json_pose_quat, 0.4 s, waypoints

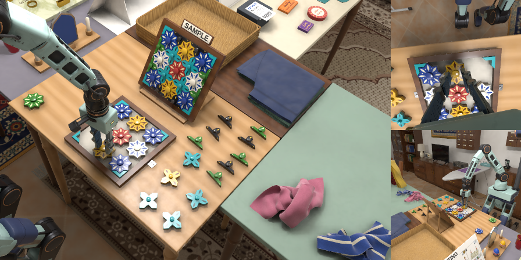R 399 -198 45, 0 0 -100, -17 99 0, 31. Base. Camera -37 -828 1142, 50 33 -80, 65 -75 9
{"arm": {"position": [0.399, -0.198, 0.045], "rotation": [0.001, -0.085, 0.996, -0.001], "gripper": 0.031}, "base": [0.000, 0.000, 0.000]}

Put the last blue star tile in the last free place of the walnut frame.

{"arm": {"position": [0.399, -0.198, 0.050], "gripper": 0.028}}
